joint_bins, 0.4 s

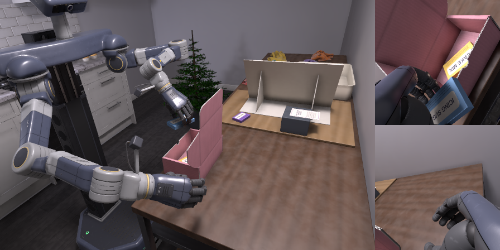R joints 36 68 -55 41 106 -58 1, 704 -202 128, -1 84 -55, 100 2 0, 37, tips 15 21 124, 21 73 126, 4 73 125, -13 73 122, -27 75 110. L joints 32 94 -89 108 57 -81 54, 490 91 127, 5 26 -96, -94 34 4, 51, tips 15 -12 124, 21 -78 125, 4 -78 125, -12 -74 122, -27 -74 109. Torso joints 562. Base. Camera 968 -622 587, -46 74 -49, 87 49 -8

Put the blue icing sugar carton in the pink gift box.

128 128 128 128 128 128 128 98 128 128 128 128 128 128 128 128 128 128 128 128 128 128 128 79 120 120 66 122 146 110 96 128 128 128 128 128 128 128 128 128 128 128 128 128 128 128 129 128 128 128
